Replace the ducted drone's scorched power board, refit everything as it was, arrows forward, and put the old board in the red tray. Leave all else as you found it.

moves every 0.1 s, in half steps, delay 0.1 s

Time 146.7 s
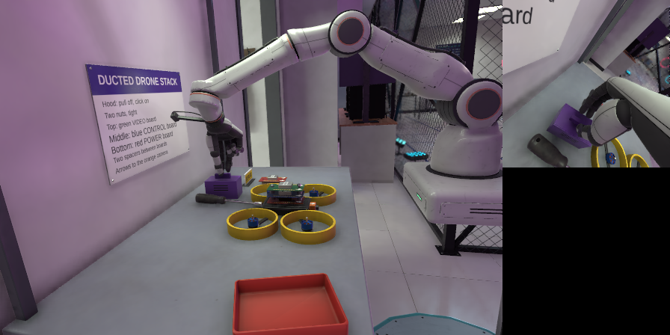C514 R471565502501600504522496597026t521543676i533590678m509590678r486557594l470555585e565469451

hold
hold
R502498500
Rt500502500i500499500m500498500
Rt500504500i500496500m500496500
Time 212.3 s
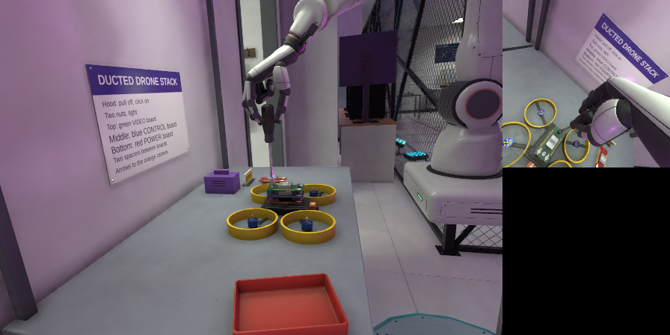C514 R513518458501600501400501503025t522542677i534588678m509589678r486561579l469559572e642428439

R500496502498456502500
R500496502498456502500
R500496502498448502500
R502496502498440500500
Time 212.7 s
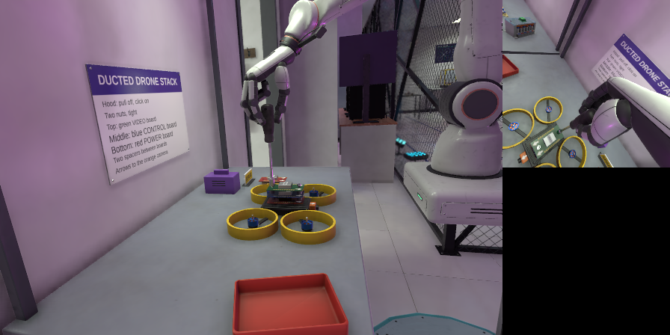C514 R513518458500600501403500474025t522542677i534588678m509589678r486561579l469559572e638428440

R502496502498438500500
R502498502500432500500
R502498502500422500500
R500500502498414498500
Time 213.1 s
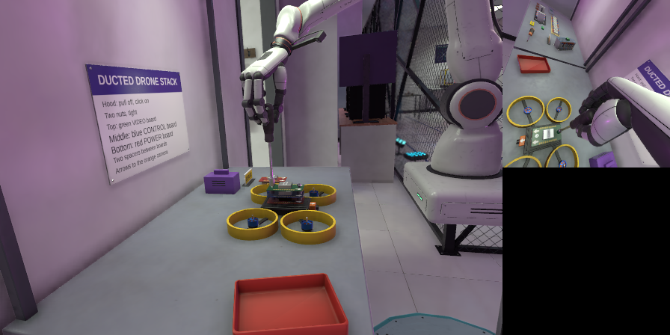C514 R513518459499600501431500427025t522542677i534588678m509589678r486561579l469559572e622430447

R500500500498408498500
R502502500498404498500
R502502500498416498500
R500502500501434496500t500516496i499492498
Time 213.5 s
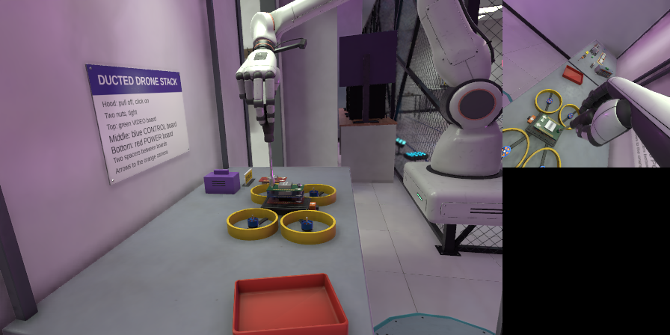C514 R513518459498600500493500400025t522542677i534588678m509589678r486561579l469559572e603437454

R502500500501464496500t500507499i499496499m500496499
R502498500501494496500t500499500i500501500m500501500
R504498501500514498500
R502496500500526498500t500499500i500502500m500502500
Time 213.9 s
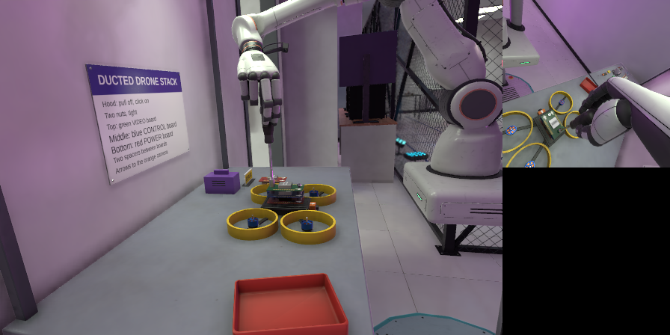C514 R513518459499600500515500401027t522541677i534588678m509590678r486561579l469559572e599439455

R504496501500538500500t500499500i500502500m500502500
R504496501498552500500t500496500i500504500m500504500
R504496501498570500500t500491499i499512499m500510499r500498506l501498505
R502496500500586502500t500493500i500510500r500498505l500498504
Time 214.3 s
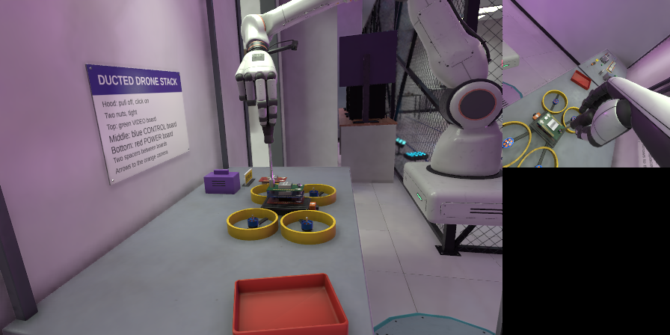C514 R513518459501600500480500402034t522538677i534592678m509594678r486561579l469559572e609434453

R504496501502590502500t500496500i500506500m500505500r500497510l501497508
R504494499502586502500r500499506l500499504
R504496499501582504500r500500505
R504496499501570504500r500500503l501500502
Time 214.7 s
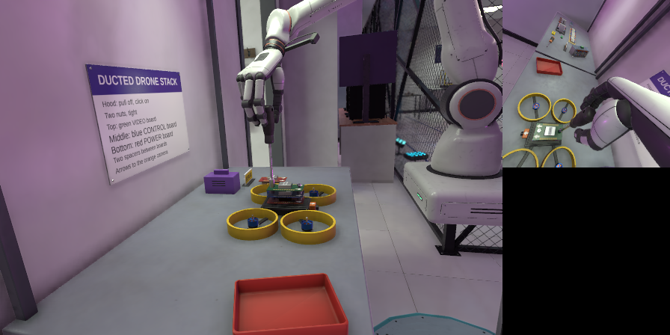C514 R513518459502600500424501435048t521532677i534601678m509601678r486558589l469556580e628429444

R502496498501560504500r500500503l501500502
R502498500502556502500l501500502
R504498499502554500500r500499502l500500503
R502498498502548500500
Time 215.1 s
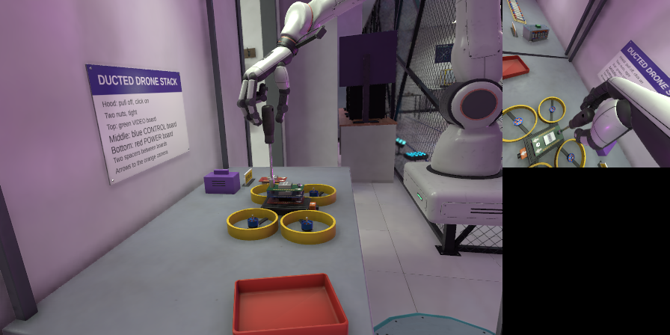C514 R513518459501600499403501476047t521532677i534600678m509601678r486558592l470556582e639428440

R502498498502544502500
R502500498502542502500l501499501
R502498498502542500500
R500498500502542500500
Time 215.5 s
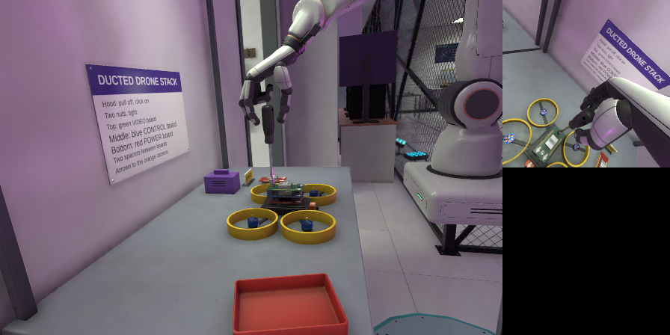C514 R513518458500600499400500510047t521532677i534600678m509601678r486557594l470556584e644428438

R500498500502542500500
R502500498500542498500
R502500498500544498500
R502500500502544498500
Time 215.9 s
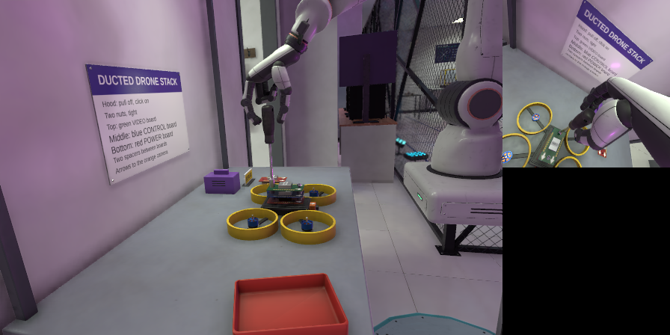C514 R513518458500600499409501541047t521532677i534600678m509601678r486557594l470555584e644428439

R500500500502550498500
R500500500502560498500
R500500500502572498500
R500500500500582498500
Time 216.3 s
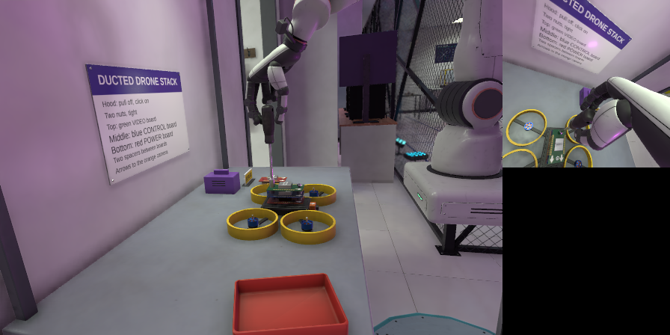C514 R513518458499600499433500574047t521532677i534600678m509601678r486557594l470555584e637428439

R500500500500592498500
R500502500501596496500
R502502500501600496500
R502504500499602496500
